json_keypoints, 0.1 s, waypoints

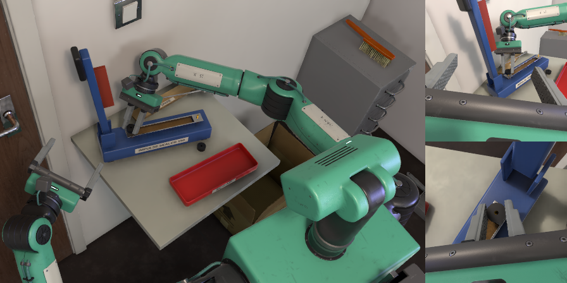R 682 102 99, -30 51 -81, 86 51 0, 26. L 527 314 293, 67 -74 -7, -72 -62 -31, 110. Base. Camera -94 466 1216, 45 -40 -80, -53 -84 12
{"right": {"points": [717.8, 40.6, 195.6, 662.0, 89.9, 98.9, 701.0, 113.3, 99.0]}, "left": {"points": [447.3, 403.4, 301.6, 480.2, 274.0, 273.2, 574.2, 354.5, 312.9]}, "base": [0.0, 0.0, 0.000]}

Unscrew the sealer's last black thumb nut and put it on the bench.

{"right": {"points": [717.1, 40.1, 211.4, 665.7, 91.8, 114.4, 696.6, 109.9, 114.3]}, "left": {"points": [447.6, 403.4, 301.5, 480.5, 274.0, 273.0, 574.5, 354.5, 312.8]}, "base": [0.1, 0.1, 0.000]}
